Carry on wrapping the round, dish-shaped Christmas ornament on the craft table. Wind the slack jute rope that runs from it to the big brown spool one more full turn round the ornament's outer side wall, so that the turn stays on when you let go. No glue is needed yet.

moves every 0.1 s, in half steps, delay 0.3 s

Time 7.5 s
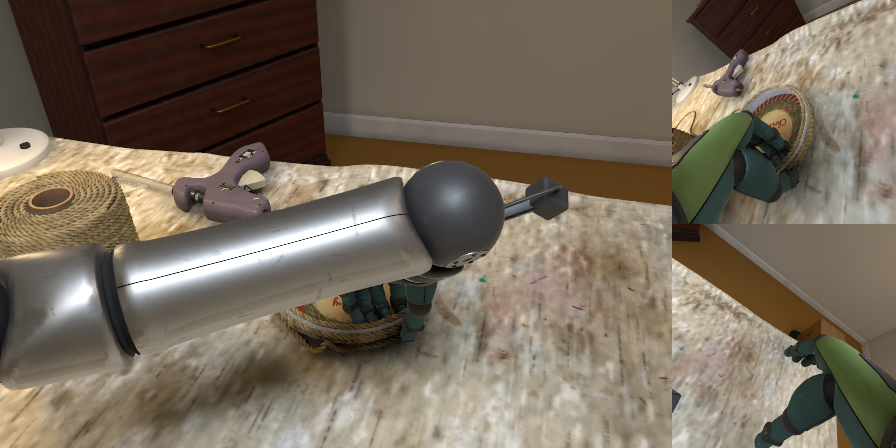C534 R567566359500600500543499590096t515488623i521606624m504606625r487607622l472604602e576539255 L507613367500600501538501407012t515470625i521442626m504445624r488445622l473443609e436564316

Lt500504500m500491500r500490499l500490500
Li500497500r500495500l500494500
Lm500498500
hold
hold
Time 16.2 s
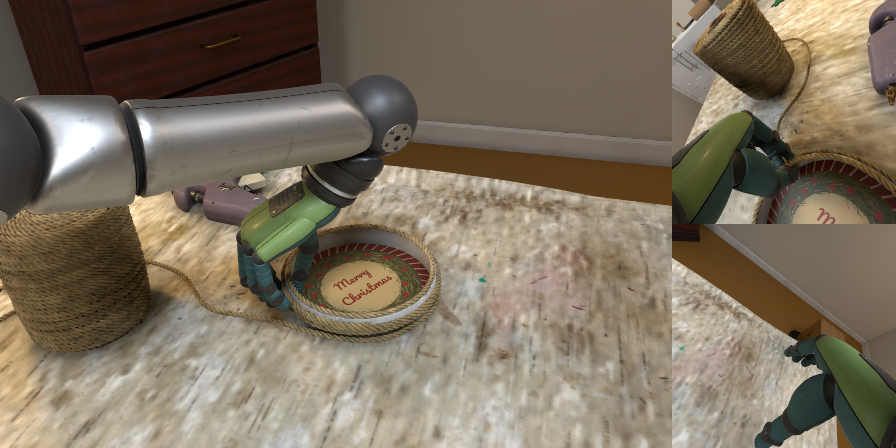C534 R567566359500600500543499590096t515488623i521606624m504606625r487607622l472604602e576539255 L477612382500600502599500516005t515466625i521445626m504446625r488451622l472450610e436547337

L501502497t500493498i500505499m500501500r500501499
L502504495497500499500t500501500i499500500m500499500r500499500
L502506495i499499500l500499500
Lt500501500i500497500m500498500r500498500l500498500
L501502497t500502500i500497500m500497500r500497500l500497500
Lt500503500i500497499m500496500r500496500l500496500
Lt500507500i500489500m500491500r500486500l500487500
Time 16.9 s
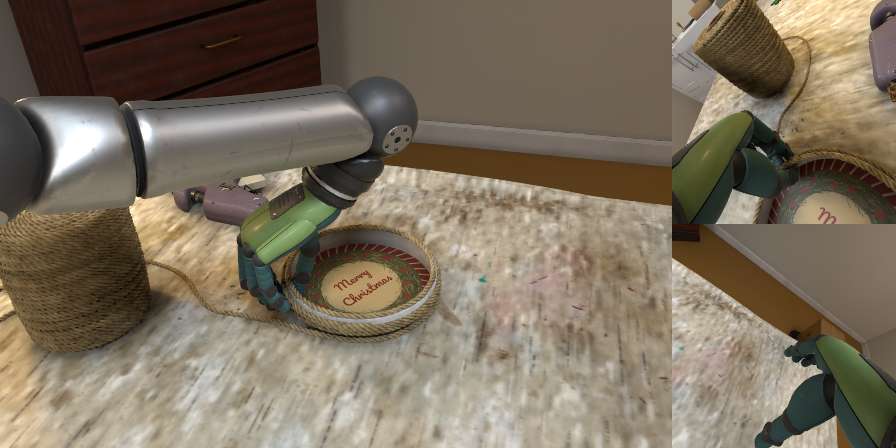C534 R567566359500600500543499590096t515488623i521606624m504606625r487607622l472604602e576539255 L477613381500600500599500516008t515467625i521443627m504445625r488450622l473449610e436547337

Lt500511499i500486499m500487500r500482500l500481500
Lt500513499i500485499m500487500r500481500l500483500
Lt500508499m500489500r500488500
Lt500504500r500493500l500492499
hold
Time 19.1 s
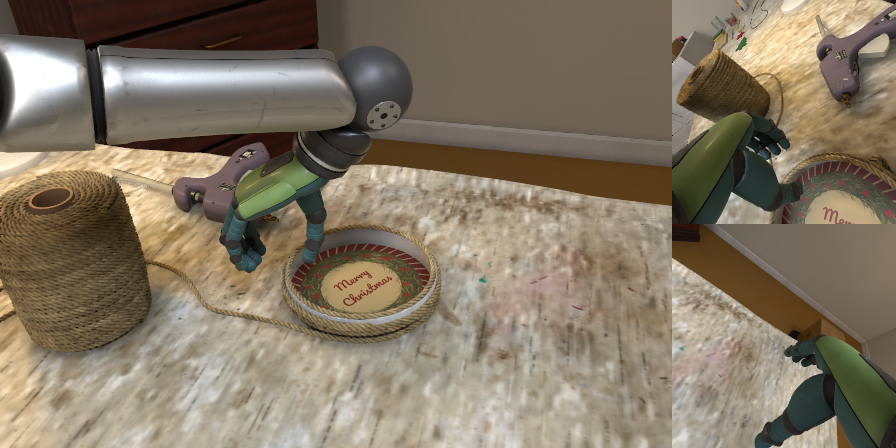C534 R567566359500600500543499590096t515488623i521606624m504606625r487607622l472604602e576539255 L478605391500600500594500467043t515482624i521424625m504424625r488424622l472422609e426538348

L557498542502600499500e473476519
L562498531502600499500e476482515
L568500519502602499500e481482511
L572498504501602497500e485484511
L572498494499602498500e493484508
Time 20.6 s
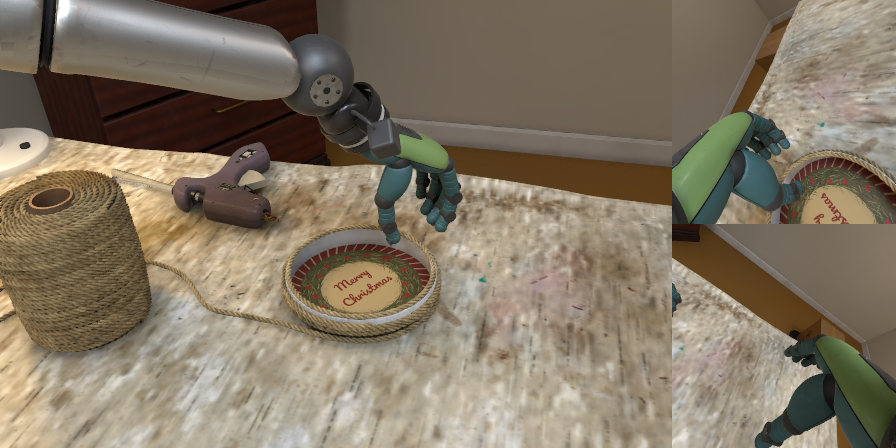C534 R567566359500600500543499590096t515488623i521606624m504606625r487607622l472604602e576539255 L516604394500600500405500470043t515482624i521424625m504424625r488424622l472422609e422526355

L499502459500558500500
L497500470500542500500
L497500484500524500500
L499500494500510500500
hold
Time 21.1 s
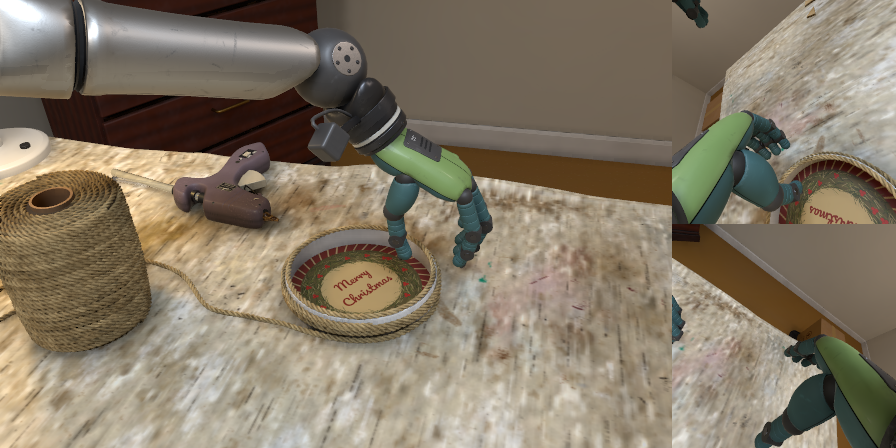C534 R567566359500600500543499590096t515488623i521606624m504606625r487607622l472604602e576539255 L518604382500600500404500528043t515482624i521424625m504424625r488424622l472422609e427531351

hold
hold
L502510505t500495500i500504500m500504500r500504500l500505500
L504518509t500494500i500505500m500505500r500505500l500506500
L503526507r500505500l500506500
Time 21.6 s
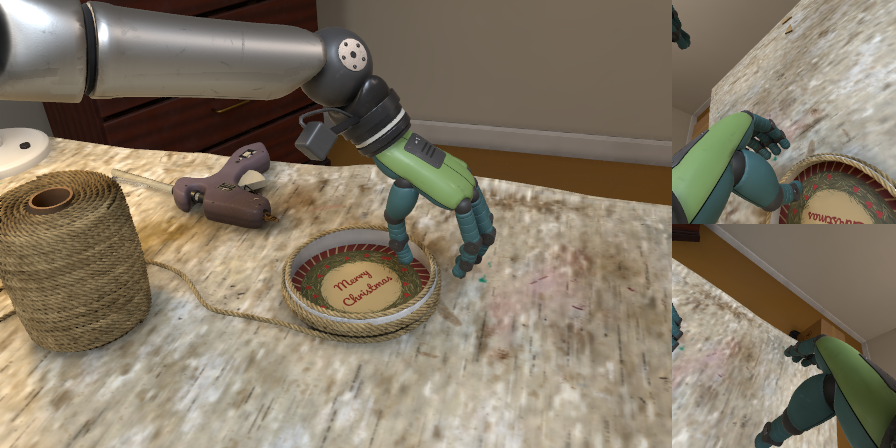C534 R567566359500600500543499590096t515488623i521606624m504606625r487607622l472604602e576539255 L517604381500600500406500535043t515482624i521424625m504424625r488424622l472422609e428531351

L502530504t500495500i500505500m500505500r500505500l500506500
L501526502t500496500i500505500m500505500r500505500l500505500
L503518501t500496500i500505500m500505500r500505500l500505500
L500510500t500496500i500505500m500505500r500505500l500505500
Lt500496500i500505500m500505500r500505500l500505500
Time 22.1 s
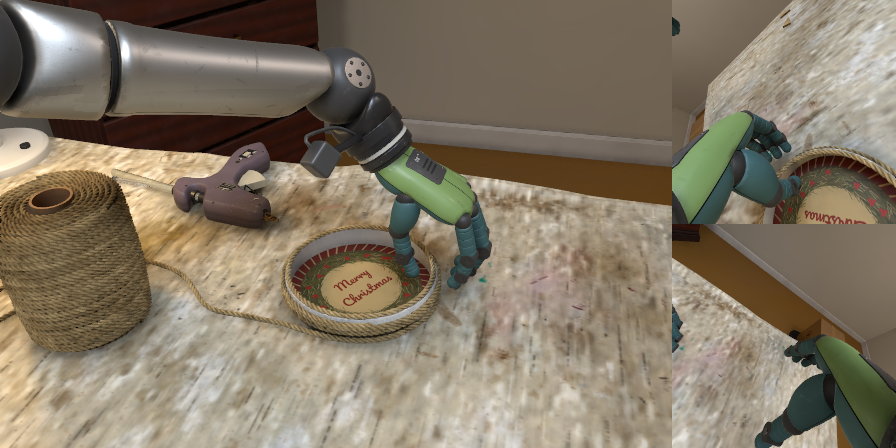C534 R567566359500600500543500590096t515488623i521606624m504606625r487607622l472604602e576539255 L518611382500600499406500535028t515475624i521432625m504432625r488431622l472431609e433534348

Lt500496500i500505500m500505500r500505500l500505500
Lt500496500i500505500m500505500r500506500l500504500
Lt500495500i500505500m500505500r500506500l500504500
Lt500495500i500505500m500505500r500506500l500504500
Lt500495500i500505500m500505500r500506500l500504500
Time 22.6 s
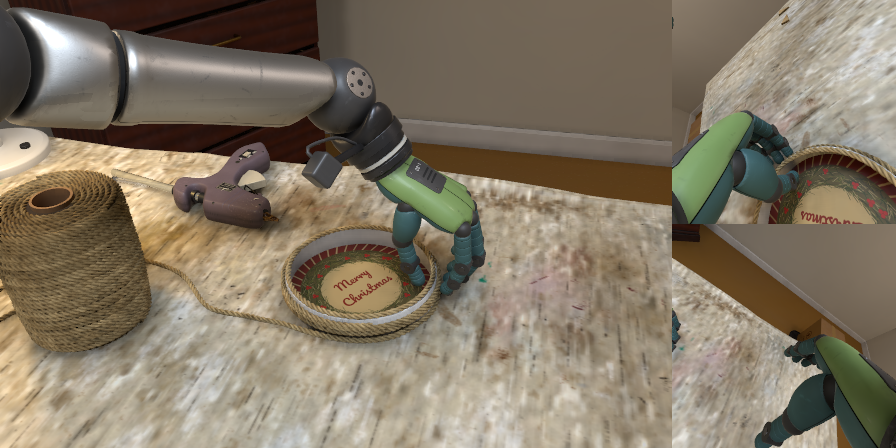C534 R567566359500600500543499590096t515488623i521606624m504606625r487607622l472604602e576539255 L518612382500600500406500534015t515469624i521439625m504440625r488439622l472439609e434534347

Lt499500500i500501500m500505500r500506500l500505500
Lm500505500l500505500
L501500502t500493498i500504498m501501499r500503500l500504500
L501500506500494500500t501486496i500507498m501501499
L502502510500486500500
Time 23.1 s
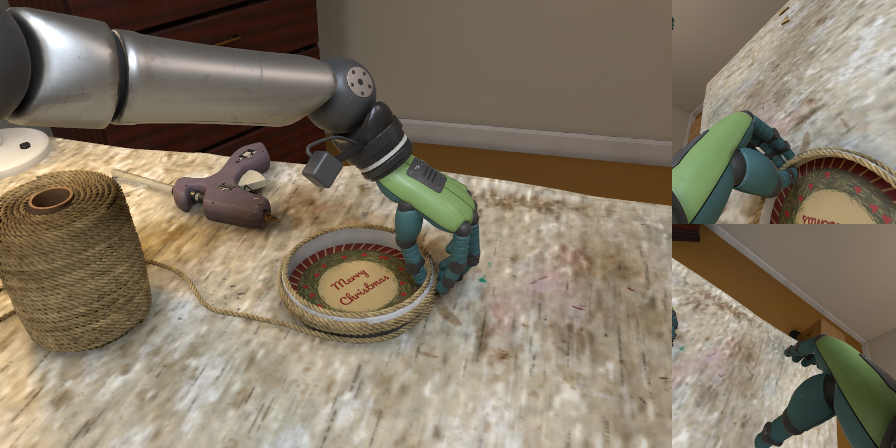C534 R567566359500600500543499590096t515488623i521606624m504606625r487607622l472604602e576539255 L518612382500600500406500534008t515467625i521443626m503446626r488448622l472445609e434534347

L502502519500474500500m500502498e486496508
L502502528500460500500i499507498m500503498r500502499e481492511
L499502540500446500500t501488496
L497502547500434500500
L491502548500432500500t501486495i499508497
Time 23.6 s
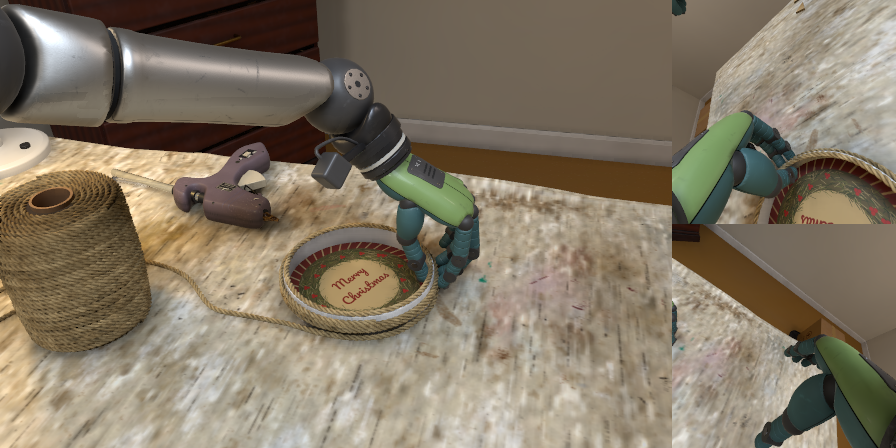C534 R567566359500600500543499590096t515488623i521606624m504606625r487607622l472604602e576539255 L519612386500600500401500516006t515465625i522444626m504445625r487449622l472448609e432533349

L487502543500436500500t501485495m500504498
L482502541500436500500i499509497
L479502536499438498500
L476502533499442498500
L471504533498438501500
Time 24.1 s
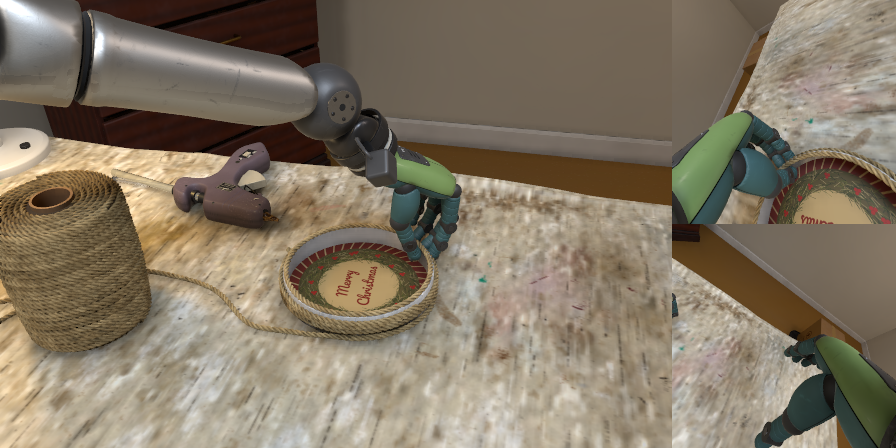C534 R567566359500600500543499590096t515488623i521606624m504606625r487607622l472604602e576539255 L516612398500600500410500457005t515464624i521444626m504445625r487450622l472448609e427528353

L464504532498430501500
L456502529500422500500
L447504524500416500500
L444504517500412500500
L441504505498412501500e512508492
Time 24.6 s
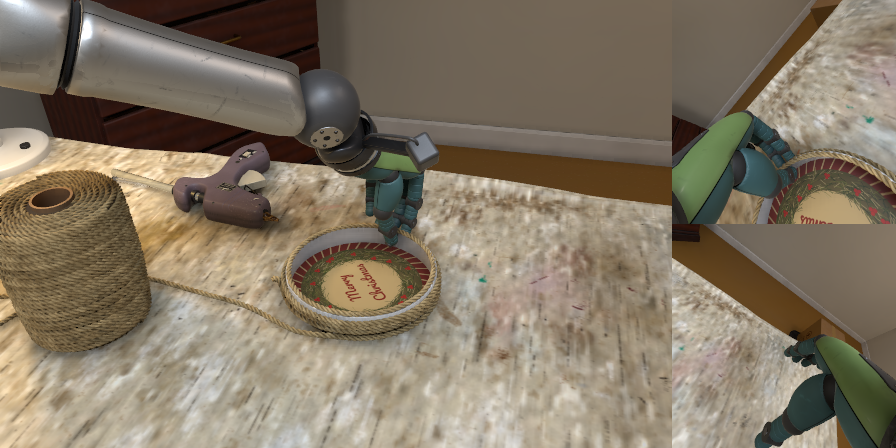C534 R567566359500600500543499590096t515488623i521606624m504606625r487607622l472604602e576539255 L507612407501600500451500413005t515464624i521444626m504445625r487450622l472448609e424528354

L440504494498412501500e518506492
L441504485499410503500e521512488
L445504477496410502500e526516484
L451504465496412502500e529516482
L458504456496412502500e533516481
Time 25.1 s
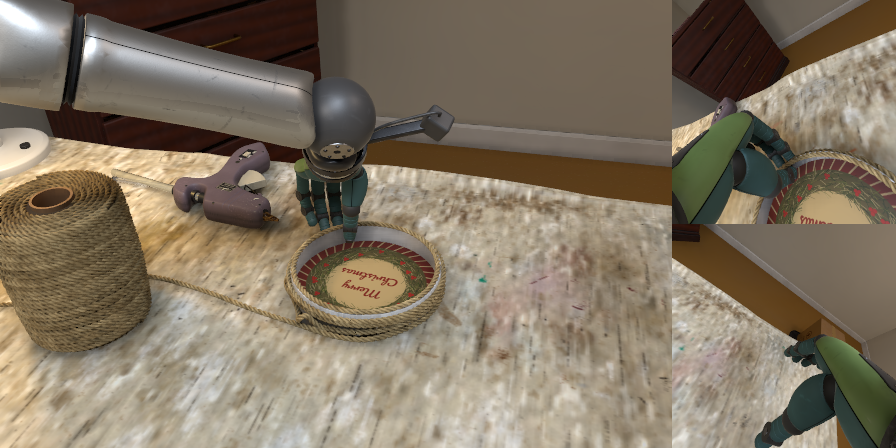C534 R567566359500600500543499590096t515488623i521606624m504606625r487607622l472604602e576539255 L492612408501600501529501404005t515464624i521444626m504445625r487450622l472448609e426530352

L465504448496412502500e537516479
L472504444496412502500e538514476
L480504443496418500500e538514476
L488504446496426500500e534512478
L496504453496440500500e531508481
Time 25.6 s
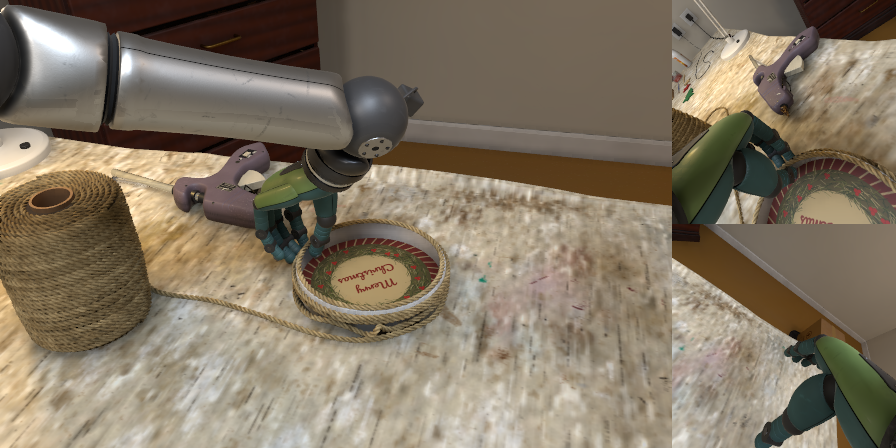C534 R567566359500600500543500590096t515488623i521606624m504606625r487607622l472604602e576539255 L481612398500600501589500455005t515464624i521444626m504445625r487450622l472448609e434534347

L501504460497452499500e526504484
L503504472497468499500
L502504481496482500500
L501504488496490500500
hold
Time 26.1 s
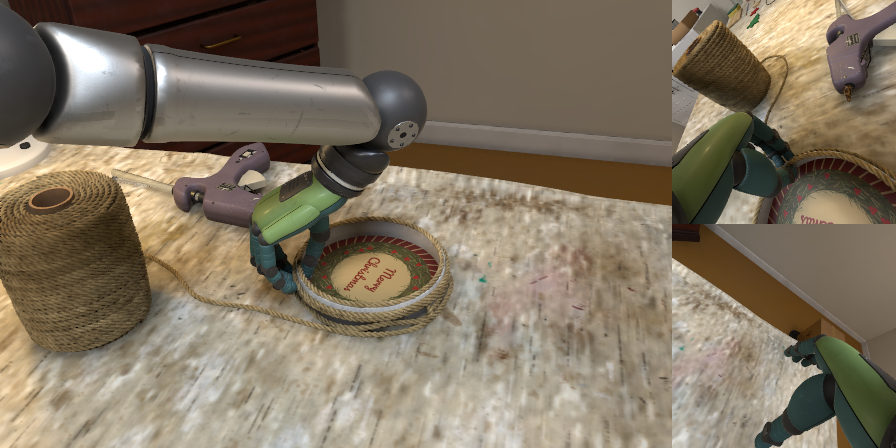C534 R567566359500600500543499590096t515488623i521606624m504606625r487607622l472604602e576539255 L480612388500600502600500503005t515464624i521444626m504445625r487450622l472448609e440536344

hold
L502504495t501490497i500506498m500502500
Lt500497499i500502499m500501500r500501500
Lt500501500i500499500m500499500r500499500l500499500
Lt500501500i500499500m500498500r500498500l500498500
L502504495t500502500i500498500m500498500r500497500l500497500
Lt500502500i500497500m500497500r500497500l500497500
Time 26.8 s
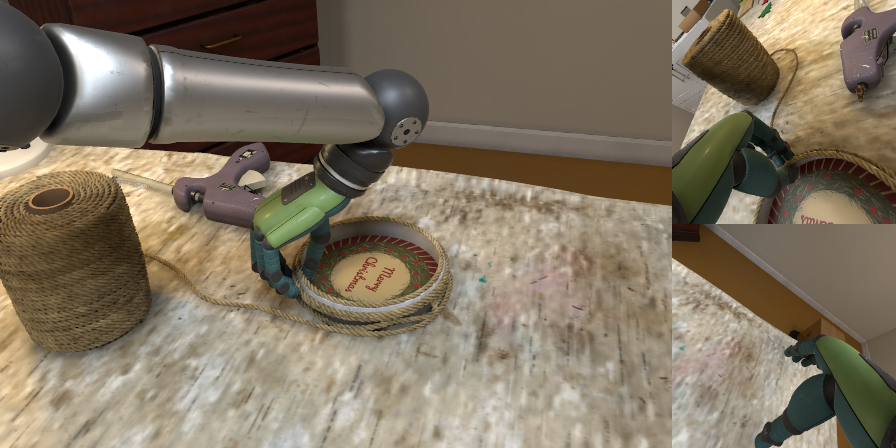C534 R567566359500600500543499590096t515488623i521606624m504606625r487607622l472604602e576539255 L480612387500600501600500508006t515465625i521443626m504445625r487450622l472448609e441536343

Lt500506500i500492500m500493500r500492500l500492500
Lt500510500i500488500m500488500r500484500l500488500
Lt500514500i500485500m500485500r500481500l500483501
Lt500510500m500488500r501487500
Lr500491500l500489500
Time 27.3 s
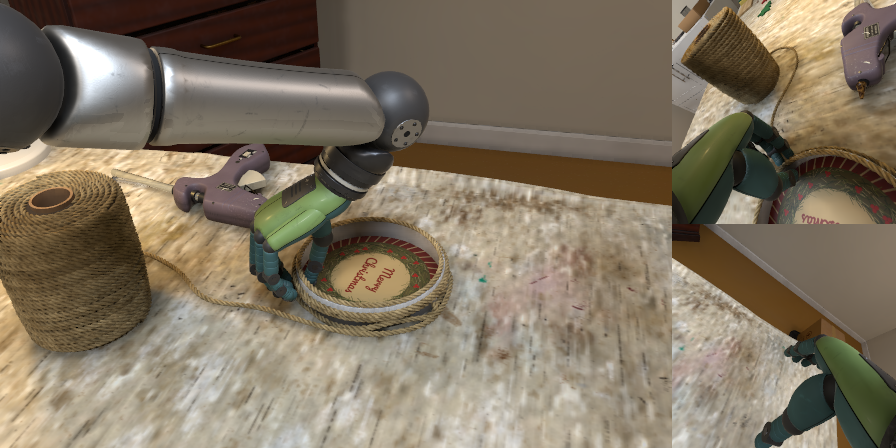C534 R567566359500600500543499590096t515488623i521606624m504606625r487607622l472604602e576539255 L480613386500600500600500508017t515470625i521437626m504439625r487443622l472441609e441536343

Li500498499
hold
hold
hold
hold
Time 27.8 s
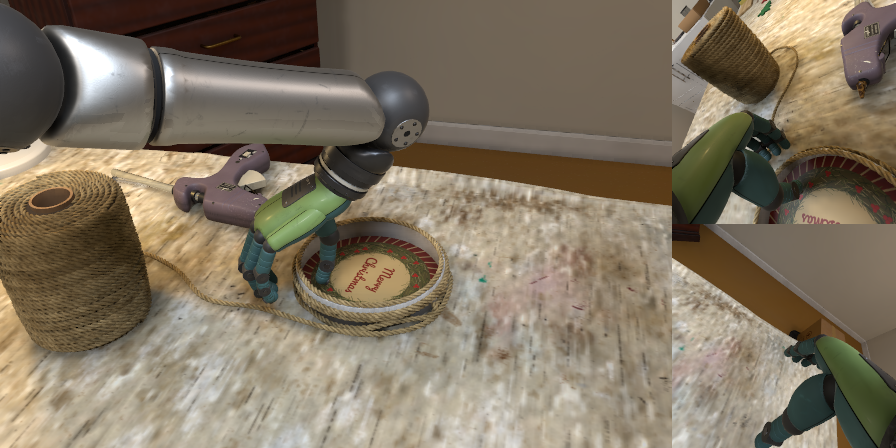C534 R567566359500600500543499590096t515488623i521606624m504606625r487607622l472604602e576539255 L480612386500600500600500508043t515482625i521424625m504425625r487424622l472422609e441536343

L500498500
L500494500
L500490500500502500500
L500482504500508500500
L497476508500512500500
L498476505500516500500
L500476500500524500500
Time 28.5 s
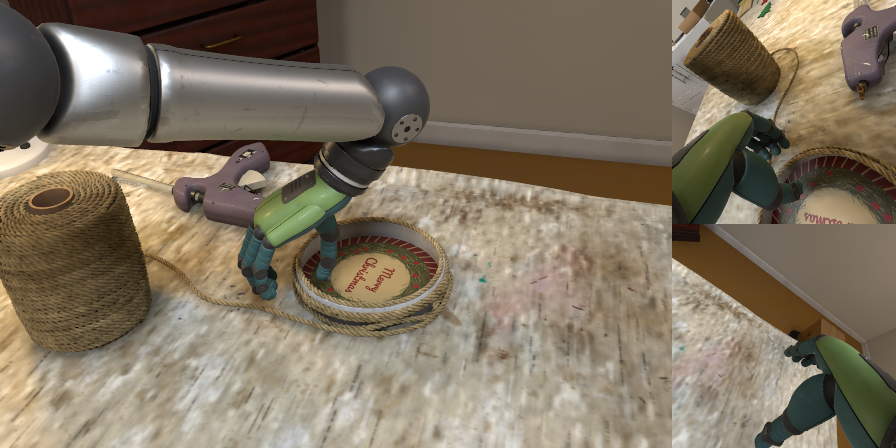C534 R567566359500600500543499590096t515488623i521606624m504606625r487607622l472604602e576539255 L480610386500600500600500505043t515482625i521424625m504425625r487424622l472422609e439536344

L501460497500542500500
L499444494501560502500
L500432487501574502500e428466540
L502426475500582500500e424456541
L503426463500588500500e424454535
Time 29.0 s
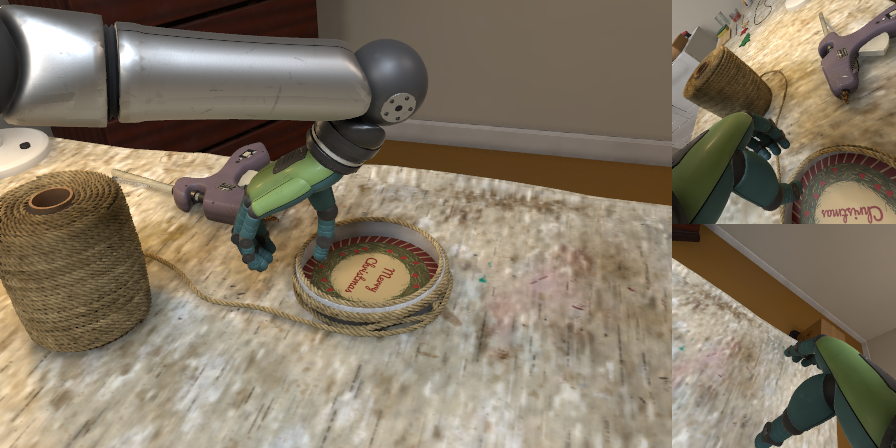C534 R567566359500600500543500590096t515488623i521606624m504606625r487607622l472604602e576539255 L480600387500600500596500472043t515482625i521424625m504425625r487424622l472422609e428534350

L504432456500586500500e431454527
L506438447498588501500e434454524
L505446438498586501500e439458517
L505454429500586500500e440460512
L506460427500586500500e442462509
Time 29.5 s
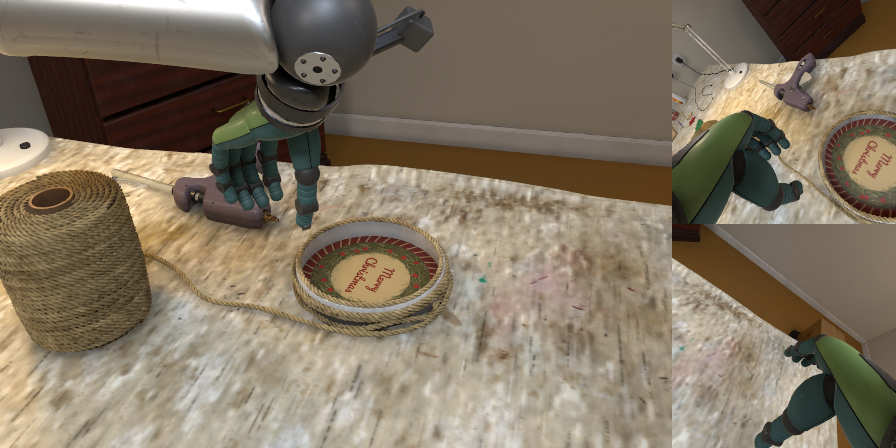C534 R567566359500600500543500590096t515488623i521606624m504606625r487607622l472604602e576539255 L481581377500600500547500412043t515482625i521424625m504425625r487424622l472422609e409521359

L506470422498586501500e447468504
L506476422498586501500e450472501
L507484429500576500500e456476500
L506490440499564498500e466482498
L504496456497546499500
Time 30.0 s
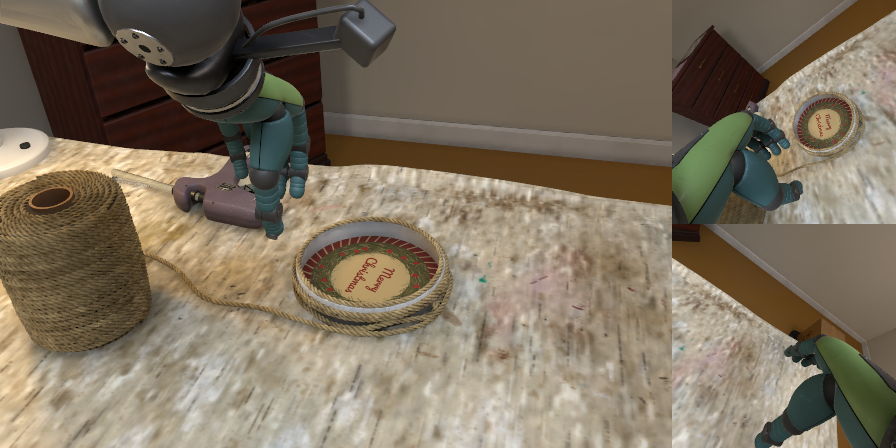C534 R567566359500600500543500590096t515488623i521606624m504606625r487607622l472604602e576539255 L483571357499600500468500405043t515482625i521424625m504425625r487424622l472422609e394512361

L503496477497526499500
L502498490500512500500
hold
hold
hold
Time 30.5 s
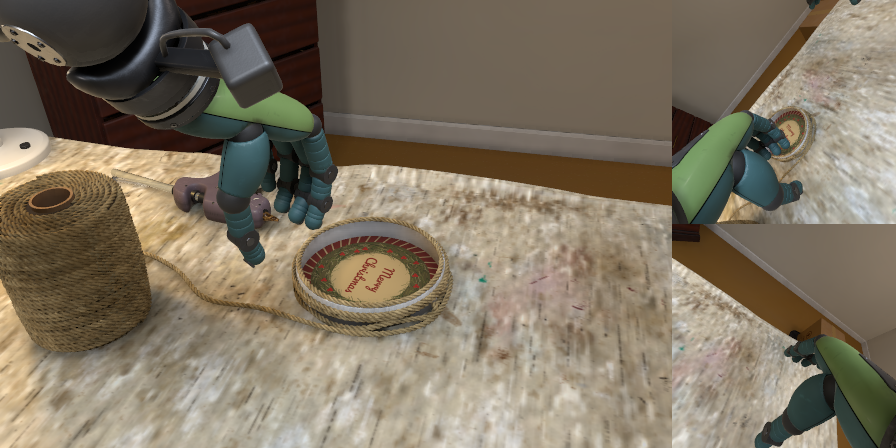C534 R567566359500600500543500590096t515488623i521606624m504606625r487607622l472604602e576539255 L484569347500600500435500424043t515482625i521424625m504425625r487424622l472422609e389509360

hold
hold
hold
hold
hold
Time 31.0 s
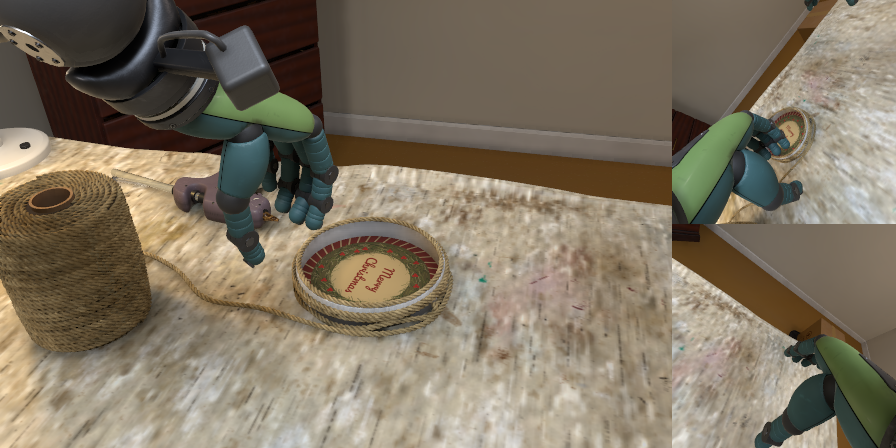C534 R567566359500600500543499590096t515488623i521606624m504606625r487607622l472604602e576539255 L484569347500600500435500424043t515482625i521424625m504425625r487424622l472422609e389509360

hold
hold
hold
hold
hold
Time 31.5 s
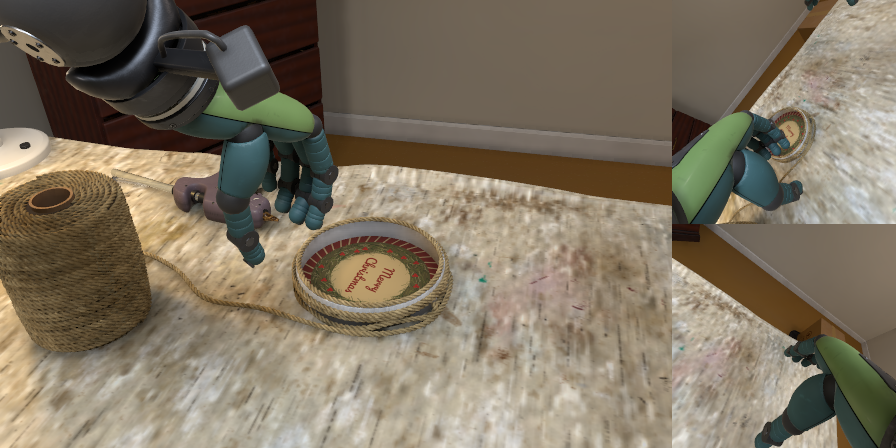C534 R567566359500600500543499590096t515488623i521606624m504606625r487607622l472604602e576539255 L484570347500600500436500424043t515482625i521424625m504425625r487424622l472422609e389509360

done
